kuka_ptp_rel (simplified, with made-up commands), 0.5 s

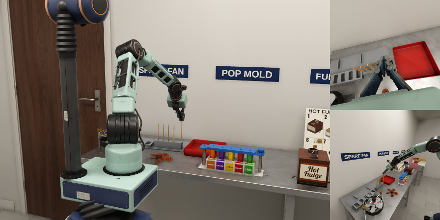R joints -25 41 -35 90 -118 -24 -50, 755 16 195, 65 4 -76, 6 -100 0, 1. Torso joints 336. Base. Camera -976 -534 615, 92 34 -20, 35 -94 0

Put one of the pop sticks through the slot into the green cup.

PTP_REL {A1 9.05, A2 -8.99, A3 0.64, A4 7.35, A5 1.23, A6 -3.62, A7 -12.07}
GRIP(0.4)
